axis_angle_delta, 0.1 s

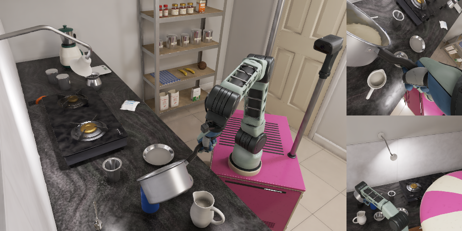R 767 -275 277, 32 35 -88, -56 -68 -47, 0, tips 35 68 64, 15 21 65, 5 33 53, -9 31 50, -18 30 47. Camera 1403 -271 859, -81 -17 -56, -23 97 3

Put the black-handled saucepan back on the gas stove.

position: -0.2 -0.5 -0.1; rotation: 0.43 -0.82 0.38 1.2; gripper: 0.0; thumb: 0.0 0.1 -0.1; index: 0.0 -0.1 -0.2; middle: 0.0 0.2 -0.2; ring: 0.0 0.3 -0.5; little: 0.1 0.3 -0.6
